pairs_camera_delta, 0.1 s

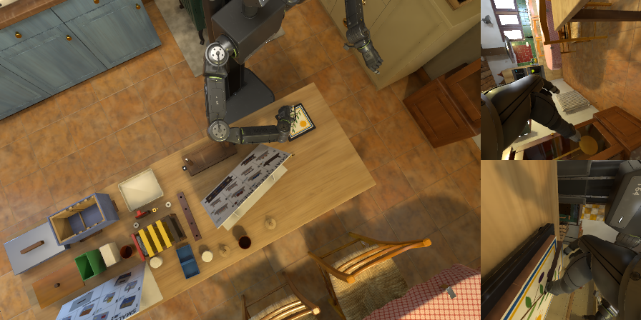R 255 -242 1384, 67 -22 71, -46 -87 16, 37, tips 14 5 105, 13 72 105, 6 37 53, -8 36 48, -18 35 43. L 655 -463 1314, 76 0 65, -14 -98 17, 54, tips 12 7 104, 12 -85 105, 5 -36 62, -8 -34 55, -18 -33 50. Base. Camera 2203, 0 -17 -98

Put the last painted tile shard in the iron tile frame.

R: position x=+0 y=+0 z=+0 grip=+2 thumb thumb_x=+0 thumb_y=-2 thumb_z=+0 index index_x=+0 index_y=+2 index_z=+0 middle middle_x=+0 middle_y=+0 middle_z=+1 ring ring_x=+0 ring_y=+0 ring_z=+0 little little_x=+0 little_y=+0 little_z=+0 | L: position x=+0 y=+0 z=+0 grip=-1 thumb thumb_x=+0 thumb_y=+0 thumb_z=+0 index index_x=+0 index_y=+1 index_z=+0 middle middle_x=+0 middle_y=+0 middle_z=+0 ring ring_x=+0 ring_y=+0 ring_z=+0 little little_x=+0 little_y=-1 little_z=-1 | base forward=+0 left=+0 turn_left=+0.0
